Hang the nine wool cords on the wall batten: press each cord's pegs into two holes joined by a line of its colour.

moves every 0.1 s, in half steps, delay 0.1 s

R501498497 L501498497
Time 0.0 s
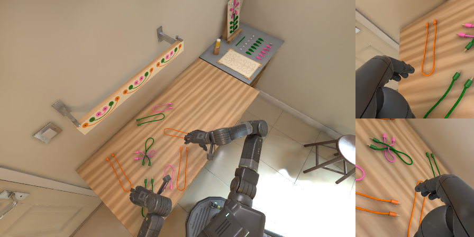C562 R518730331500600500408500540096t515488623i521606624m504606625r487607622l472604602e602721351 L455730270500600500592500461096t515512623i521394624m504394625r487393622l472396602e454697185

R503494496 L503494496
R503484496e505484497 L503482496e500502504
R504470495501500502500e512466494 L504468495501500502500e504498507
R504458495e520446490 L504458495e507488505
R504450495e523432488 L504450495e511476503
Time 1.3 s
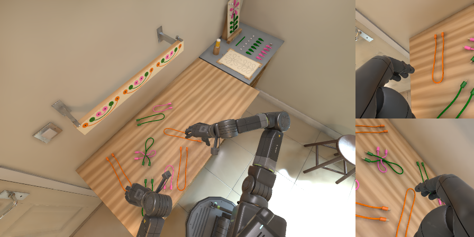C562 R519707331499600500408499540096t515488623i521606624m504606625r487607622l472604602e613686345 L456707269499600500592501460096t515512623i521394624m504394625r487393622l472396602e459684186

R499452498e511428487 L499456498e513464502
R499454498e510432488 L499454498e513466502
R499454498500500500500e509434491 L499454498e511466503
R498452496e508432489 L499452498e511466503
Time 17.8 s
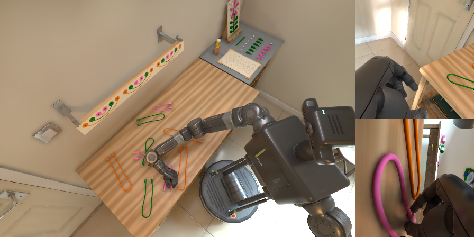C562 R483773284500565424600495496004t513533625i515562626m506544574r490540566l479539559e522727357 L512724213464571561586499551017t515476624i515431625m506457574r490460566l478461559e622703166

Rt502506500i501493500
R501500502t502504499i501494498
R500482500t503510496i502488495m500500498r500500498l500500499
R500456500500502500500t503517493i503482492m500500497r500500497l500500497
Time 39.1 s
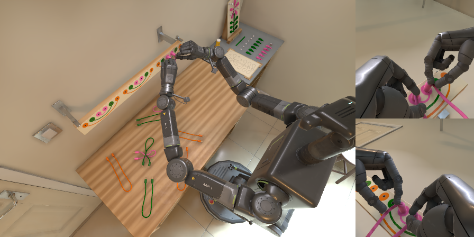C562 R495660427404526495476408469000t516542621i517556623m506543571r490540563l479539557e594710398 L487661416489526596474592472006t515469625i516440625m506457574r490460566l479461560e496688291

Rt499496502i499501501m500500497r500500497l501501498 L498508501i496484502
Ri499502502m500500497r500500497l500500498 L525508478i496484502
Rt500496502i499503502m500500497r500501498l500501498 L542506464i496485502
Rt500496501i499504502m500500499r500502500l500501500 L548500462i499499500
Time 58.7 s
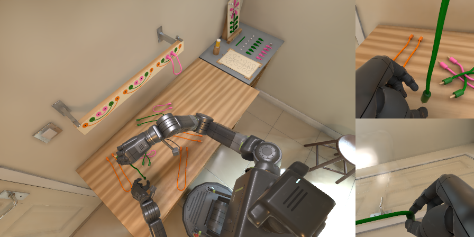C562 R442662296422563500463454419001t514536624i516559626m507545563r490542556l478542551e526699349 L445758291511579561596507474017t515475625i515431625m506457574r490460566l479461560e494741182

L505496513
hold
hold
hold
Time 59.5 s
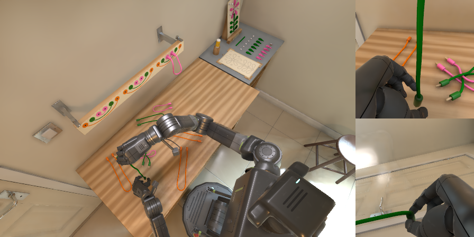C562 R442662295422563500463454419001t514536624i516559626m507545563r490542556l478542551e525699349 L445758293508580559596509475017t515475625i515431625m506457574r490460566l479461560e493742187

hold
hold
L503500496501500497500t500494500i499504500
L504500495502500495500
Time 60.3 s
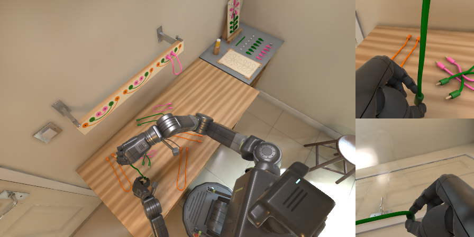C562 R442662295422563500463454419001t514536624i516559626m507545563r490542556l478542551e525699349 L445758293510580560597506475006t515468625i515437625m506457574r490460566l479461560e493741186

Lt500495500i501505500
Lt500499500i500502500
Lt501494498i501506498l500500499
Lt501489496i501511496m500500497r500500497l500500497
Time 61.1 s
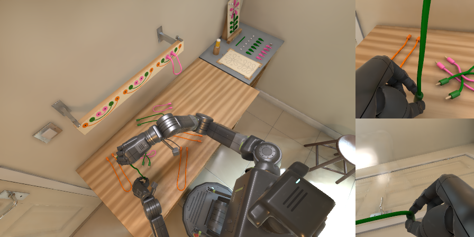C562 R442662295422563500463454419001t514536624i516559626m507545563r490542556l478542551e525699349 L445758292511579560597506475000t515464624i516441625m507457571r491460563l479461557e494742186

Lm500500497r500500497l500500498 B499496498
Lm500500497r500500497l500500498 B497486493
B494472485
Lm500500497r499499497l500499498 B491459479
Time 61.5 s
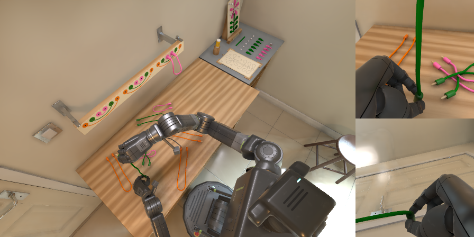C562 R444662299422563502462455420001t514536624i516559626m507545563r490542556l478542551e528699351 L448759296512579560596506473001t515464624i516441625m507456567r491460559l479460554e495742188

B489450475
Lm500500497l500499498 B488446473
B488449473
R496498488 L496500493500500500500m500499498r500499499l500499499 B489455476
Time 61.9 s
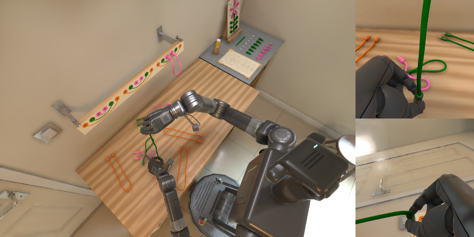C562 R464662328422563507456454423001t514536624i516559626m507545563r490542556l478542551e549699370 L467758324516579559594506466001t515464624i516441625m507456564r490459557l478459552e504742210

B492466482
L496498493 B496481490
Lt502486495r500498499 B499492496
B499489494
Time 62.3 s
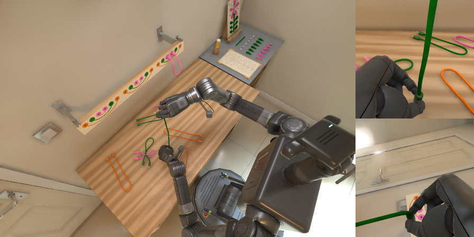C562 R477662343423562511452454425001t514536624i516559626m507545563r490542556l478542551e565699383 L479758339519580558592506462001t515464624i516441625m507455563r490458556l478458551e511741226

B498476488
B497462481
B496451476
B495446474
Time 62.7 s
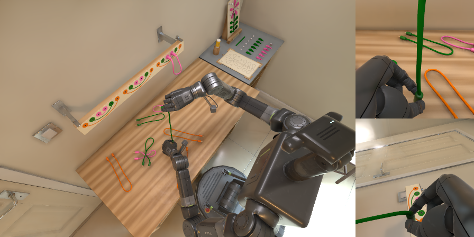C562 R485662355424563515449455427001t514536624i516559626m507545563r490542556l478542551e575699391 L488759351522579557590506458001t515464624i516441625m507455563r490457556l478458551e516742236

B495446475
B496452477
B497463481
B498476487
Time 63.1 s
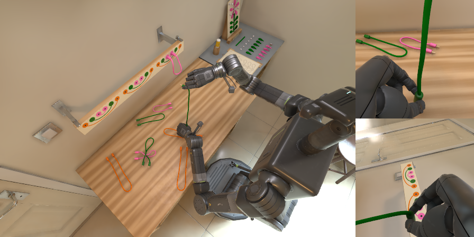C562 R507662382424562520444454431001t514536624i516559626m507545563r490542556l478542551e598699410 L509758378525580555587506451001t515464624i516441625m507455563r490457556l478458551e527741259

hold
hold
hold
hold
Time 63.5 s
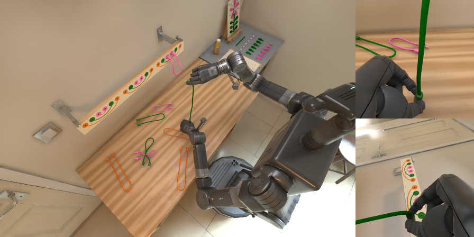C562 R510662385425563521443454432001t514536624i516559626m507545563r490542556l478542551e605699414 L512758381526579555586506450001t515464624i516441625m507455563r490457556l478458551e530741265

hold
Rt501518493r500501500
hold
hold
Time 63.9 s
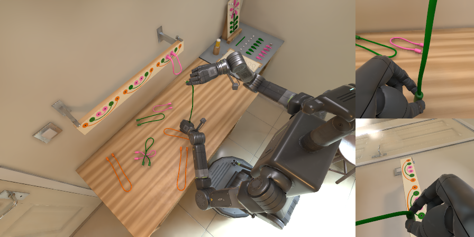C562 R510662385425563521443454432001t513536624i516559626m507545563r490543556l478542551e605699414 L513758381526579555586506450001t515464624i516441625m507455563r490457556l478458551e530741266

hold
hold
hold
Rt505517494
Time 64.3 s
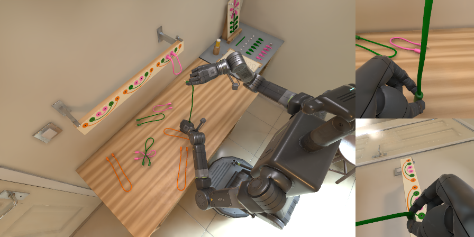C562 R510662385425563521443454432000t511537624i516559626m507545563r490543556l478542551e605699414 L513758381526579555586506450001t515464624i516441625m507455563r490457556l478458551e531741266

Rt504512497i502487496m500500499
Rt505508498i502491497
Rt504508498
R501496502i501492497m500500501l500500501 L498488501502504504500
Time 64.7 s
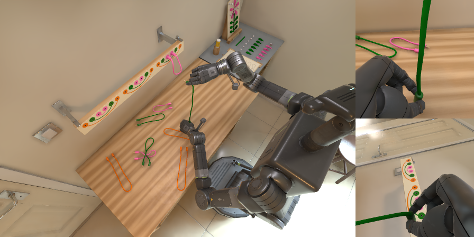C562 R510662385425563521443454432001t513536624i516559626m507545562r490543556l478542551e605699414 L513758381526579555586506450001t515464624i516441625m507455563r490457556l478458551e531741266

R501494511497500504500 L493464508505514509500
R500492522496500505500i501492498 L486434516509524513500
R500490530494500505500 L480406522512530519500
R500488534494500505500t501510497i501490498 L477390525513532520500
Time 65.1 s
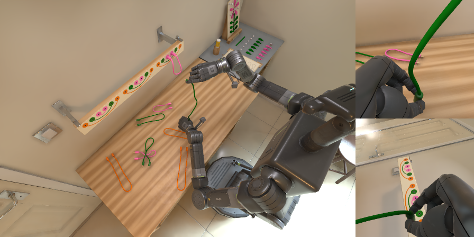C562 R509661388424562520444452433001t514536624i516560626m507545563r490543556l478542551e606699415 L511750383527579555579514441001t515464624i516441625m507455563r490457556l478458551e526738266

R499486537494500505500i501490497 L475384526512532523500
R499486537494500505500i501489497m500500499 L475388526509532522500
R499486537494500505500t502511496i502489496 L475388526508534525500
R499486537494500505500l500500499 L477390525508532525500
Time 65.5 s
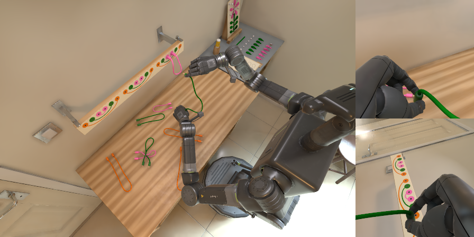C562 R508659395422560517446447435001t513536624i515560626m507545563r490543556l478542551e607700415 L505728389527579554561530426001t515464624i516441625m507455563r490457556l478458551e513727270

R499488537494500505500i502489496 L479390524509530527500
R499486537494500505500t502512496 L480394526508528529500
R499486537494500505500i502488496 L479394524508526532500
R499486537494502505500 L481396524509524534500
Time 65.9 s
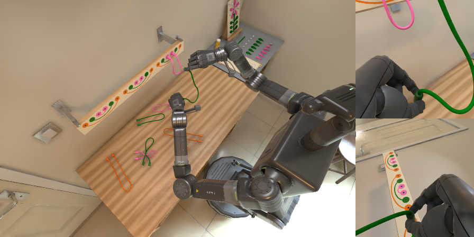C562 R507657403420558514447442438001t514536624i516559626m507545563r490543556l478542551e608699416 L500707394523581553537544418001t515464624i516441625m507455563r490457556l478458551e504712276

R499486537495502507500 L482398523511520535500
R499486537495500507500t502513496i502487496 L482402523513518534500e484440533
R499486537494500505500 L482402521514516536500
R498486535494500505500 L483404520514514536500
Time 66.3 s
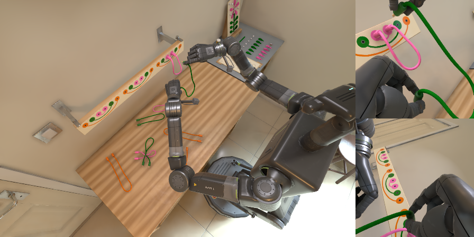C562 R507654411417555512450437441001t514536624i516559626m507545563r490543556l478542550e609699417 L495686399511582557513555418001t515464624i516441625m507455563r490457556l478458551e500700283

R498488535494500505500t502513495i502486495 L485408519517512536500
R499488537494500505500t502514495 L485412519518510536500
R498486535494500505500i502485495 L486418516520510535500
R498486535494500505500 L488420515522510534500
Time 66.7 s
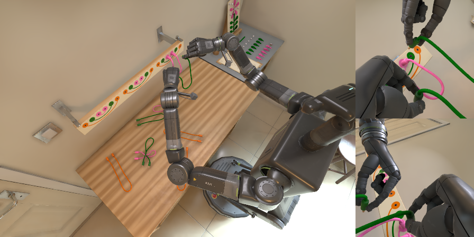C562 R506652418415552509452433444001t514536624i517559626m507545563r490543556l478542550e608698417 L491668404496576565491565424001t515464624i516441625m507455563r490457556l478458551e498690289

R498486535494500505500t502515495 L485424515526508532500
R498488535494500505500i501484494 L487432514526508532500
R498488530495502507500t503515495 L489444510527508531500
R499490525497502506500 L494460505526508529500
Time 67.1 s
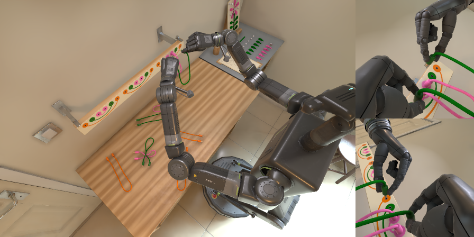C562 R505650426413550507455428447001t513536624i516559626m507545563r490543556l478542550e607696417 L488654407485562577471572437001t515464624i516441625m507455563r490457556l478458551e499686293

R499492516496500505500 L496476502524508524500
R500494509t503511496i502489496 L497486499518506518500
R501496502498500501500t502508498i501492498
Rl501500501
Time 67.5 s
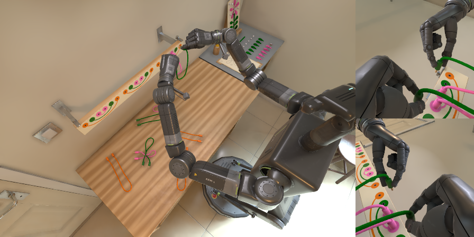C562 R504649429412548506457426449001t514536624i516559626m507545562r490543556l478542550e606695416 L486649409480547586457575449001t515464624i516441625m507455563r490457556l478458551e500688295

Rm500500501
hold
hold
hold
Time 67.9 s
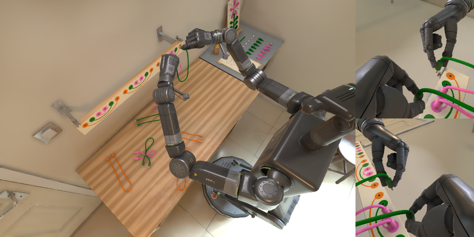C562 R504648429412547506457426449001t514536624i515560626m507545563r490543556l478542551e606695416 L487649409480547586457575449001t515464624i516441625m507455563r490457556l478458551e500689296

hold
R501498497 L503498496
hold
hold
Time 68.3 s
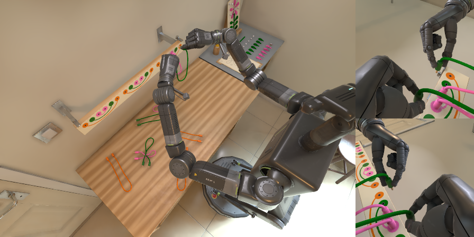C562 R504649429412547506456426449001t514536624i515560626m507545563r490543556l478542551e606695416 L487649409480547586457575449001t515464624i516441625m507455563r490457556l478458551e500689296

hold
hold
hold
hold
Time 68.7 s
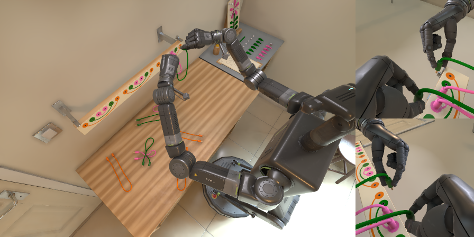C562 R504649429412547506456426449001t514536624i515560626m507545563r490543556l478542551e606695416 L487649409480547586457575449001t515464624i516441625m507455563r490457556l478458551e500689295

hold
hold
hold
hold
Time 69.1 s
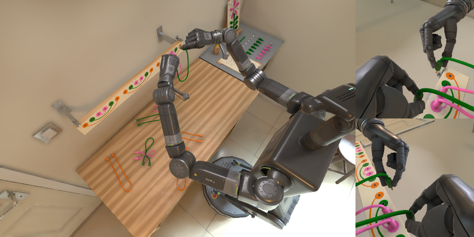C562 R504649429412547506457426449001t514536624i515560626m507545563r490543556l478542551e606695416 L487649409480547586457575449001t515464624i516441625m507455563r490457556l478458551e500689295

hold
hold
Lt501487496i503515495
hold
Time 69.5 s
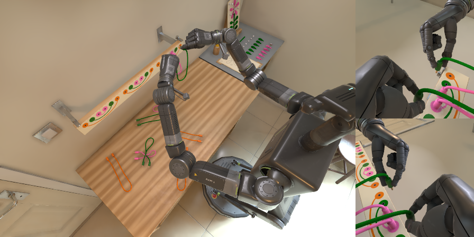C562 R504649429412547506457426449001t514536624i515560626m507545563r490543556l478542551e606695416 L487649409480547586457575449001t515464624i516441625m507455563r490457556l478458551e500689295

hold
R503500496 L504500498
R504516498501500502500 L500514500
R504532503502500504500i502490497 L497532504
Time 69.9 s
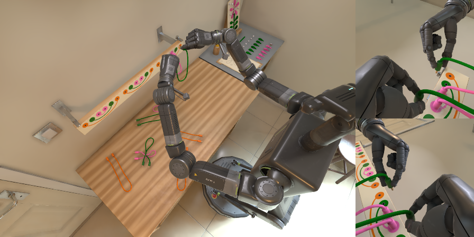C562 R504649429412547506457426449001t514536624i515560626m507545563r490543556l478542551e606695416 L487649409480547586457575449001t515465624i517441625m507455563r490457556l478458551e500689295

R497542508505500504500 L491540509500498500500
R492538511505498504500 L487538514
R489524513505498504500 L485524515
R488510511 L486508512500498500500
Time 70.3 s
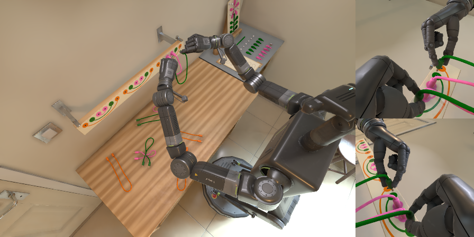C562 R503657431411545506459426447001t514536624i516560626m507545563r490543556l478542551e607701415 L484657411480547586458575449001t515465624i517441625m507455563r490457556l478458551e502693296

R492500506 L494498505
R498496501501502502500
hold
Lt502485495i501514495
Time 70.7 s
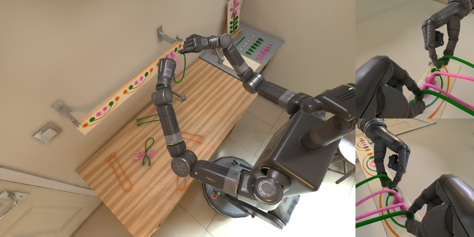C562 R501658433410543507460426446001t514536624i516560626m507545563r490543556l478542551e605700414 L483658412479547586458575448001t515465624i517441625m507455563r490457556l478458551e502693298

R501498497 L501498497
hold
hold
R499498498 L500498500
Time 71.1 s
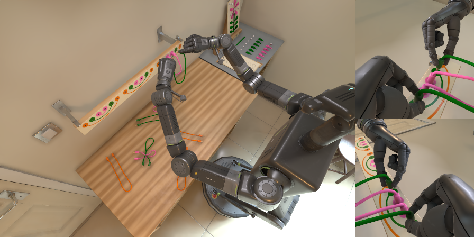C562 R501658433410543507460426446001t514536624i516560626m507545563r490543556l478542551e605701414 L483658412479547586458575448001t515465624i516441625m507455563r490457556l478458551e502693298

R498498501 L498496501
R496498502 L496496502
R497496504 L495496503
R496496502 L495498503
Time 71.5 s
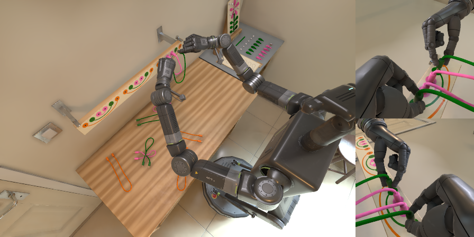C562 R500658433410543507460426446001t514536624i516560626m507545563r490543556l478542551e605700414 L482658413479547585458575448001t515465624i516441625m507455563r490457556l478458551e503693298

R496496502 L496496502
R498498501
L500498500
hold
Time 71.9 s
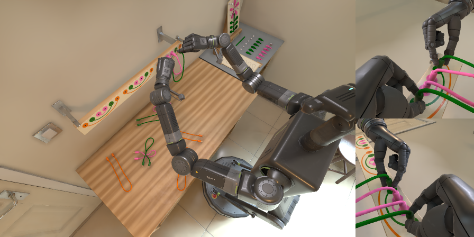C562 R500658434410543507460426446001t514536624i516560626m507545563r490543556l478542551e604699414 L481657414479547586458575448001t515465624i516441625m507455563r490457556l478458551e503692299

hold
hold
hold
hold
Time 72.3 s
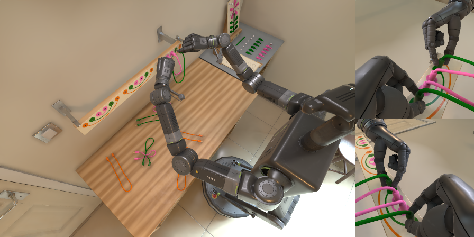C562 R500658434410543507460426446001t514536624i516560626m507545563r490543556l478542551e604699414 L481658414479547586458575448001t516465624i516441625m507455563r490457556l478458551e503692300

Rt501512496i501488496 Lt502479492i504520491
R500498500t501513496i501487496 L500498500t503475490i505524489
R496498502 L496498502t503474489i504525488
R495500503m500500499 L495498503
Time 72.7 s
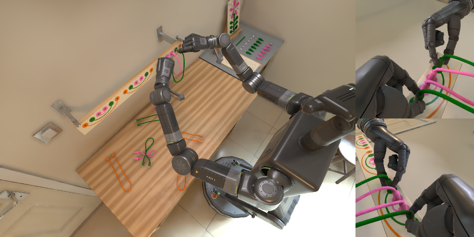C562 R500658434410543507460426446001t514536624i515559626m507545563r490543556l478542551e604699414 L481658414479547586458575448001t516464624i516442625m507455563r490457556l478458551e503692300

R492502506t502515495i503484494 L491502505
R489504510t502517494i503481493 L488504508
R488504511t502520492i504479491 L487504509
R486504512t502523490i504477490 L487504509
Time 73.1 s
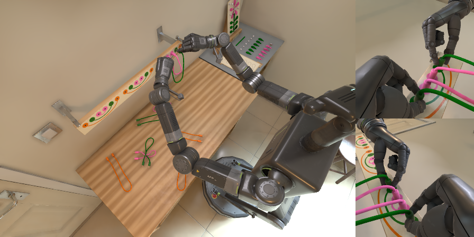C562 R499658435410543507460426446000t515536624i516559626m507545563r490543556l478542551e603698413 L480658415479547586458575449001t516464624i517442625m507455563r490457556l478458551e504692301

R489504510t502525489i505475489
Rt502525489i503474488 L489504506
hold
hold
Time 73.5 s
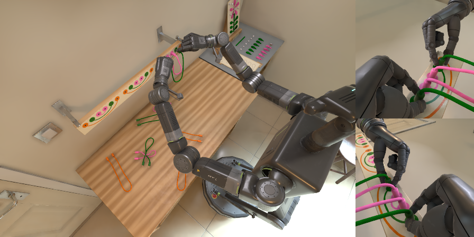C562 R498658435410543507460426446000t515537624i516559626m507545562r490543556l478542551e602697413 L480658415479547586458575449001t517464624i518442625m507455563r490457556l478458551e504691302

hold
hold
R495502503t501516494i502482493 L493504504t500483494i501517493
R496502502t500504499i500496499 L495502503t500496499i500504499
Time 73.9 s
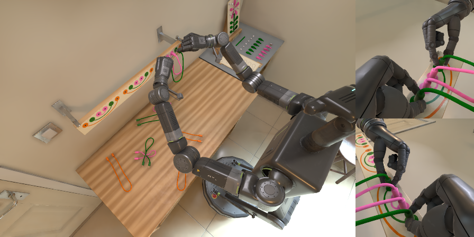C562 R498658436410543507460426446000t515537624i517559626m507545562r490543556l478542551e602697413 L480658415479547586458575449001t517464624i517442625m507455563r490457556l478458551e504691302

R497500499t500499500i500501500 L496500502t500501500i500499500
R501498497t500499500i500501500 L501498497t500501500i501499500
R511498487t500498500i500501500 L515498485t500502500i501499500e492506480
R527496475t500498500i500502500 L530498471t500502500i501499500e485510467
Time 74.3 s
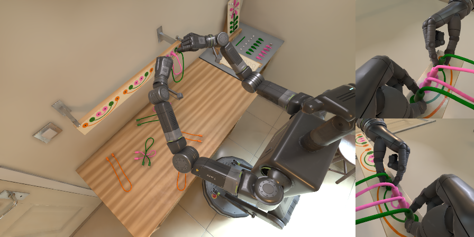C562 R498658436410543507460426446003t514535624i517562626m507545562r490543556l478542551e602697413 L479658415479547586458575448004t517466625i517439625m507455563r490457556l478458551e504691302

R545496461t501496499i500503499 L545496456t500503500i501498500
R550498458i500503499 L549498452
R540508473499498498500t500498500i499502499m500499504r500498503l500498502 L535506459501502502500i499499500m500501503r500501502l500501501
R523514492495498496500t500498501i499500500m500499506r500499503l501498503 L511516474t499501500i498500500m500501506r500504503l500500503
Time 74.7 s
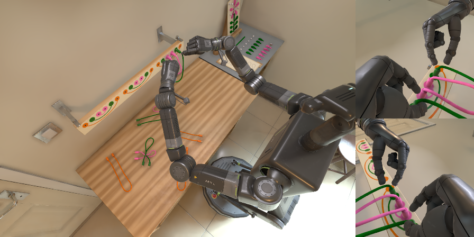C562 R506658429410543508460426446008t515532623i517564626m507545562r490543556l478542551e608704414 L487658408478547586458575448008t517469625i518437626m507455563r490457556l478458551e501695293

R506514508495500494500i499499500m499500507r500498506l500498506 L492516488498504501500i498500500m500500507r500501505l500501503
R498510513495500494500i499499500m499500506 L486510498m500500506r500501504l501502506
R490502512m500500505r500500504 L485502506t499501500m499500505r500498505
R486498512m500499504r500500502l501500502 L486500512m499501504r500501505
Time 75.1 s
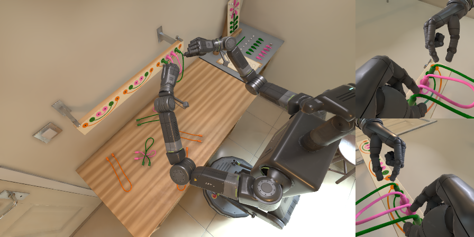C562 R507661431412547506457426449009t515530624i516564626m506544570r490541562l478539557e611705415 L486661406480548586457574449008t516469625i516437626m507456570r490459561l478460556e501697290

R484496513m500500502r500500502l501500502 L484498513m500500502r500501504l500500502
R486498512m500500502 L486498512m500500502
R489496510r500500502 L487496509i499499500l500500501
R489496510r500499501 L488494508
